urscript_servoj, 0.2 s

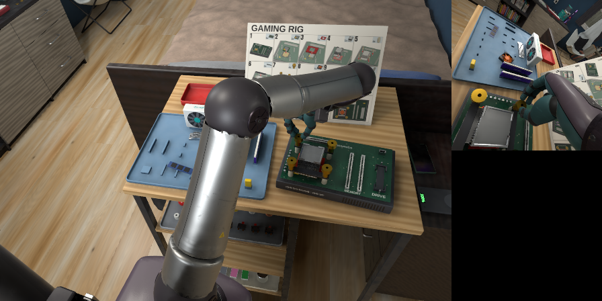R joints 16 35 -16 75 46 83 -113, 557 -114 120, 1 0 -100, 30 96 0, 11, tips 14 33 124, 23 60 125, 6 58 124, -10 41 66, -21 40 59. Torso joints 561. Base. Camera -109 -193 774, 62 28 -73, 33 -94 -8
servoj([0.2715, 0.6110, -0.2720, 1.3171, 0.7948, 1.4418, -1.9744])
rq_move(225)
set_thumb([0.014, 0.033, 0.124])
set_index([0.023, 0.060, 0.125])
set_middle([0.006, 0.058, 0.124])
set_ring([-0.010, 0.041, 0.066])
set_little([-0.021, 0.040, 0.059])
set_torso([0.561])
set_base([0.000, 0.000, 0.0000])

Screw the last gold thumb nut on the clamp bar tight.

servoj([0.1242, 0.4335, -0.4092, 1.6230, 0.9127, 0.9832, -1.5468])
rq_move(224)
set_thumb([0.015, 0.034, 0.125])
set_middle([0.006, 0.060, 0.126])
set_ring([-0.010, 0.041, 0.065])
set_little([-0.021, 0.040, 0.060])
set_base([0.000, 0.000, -0.0001])
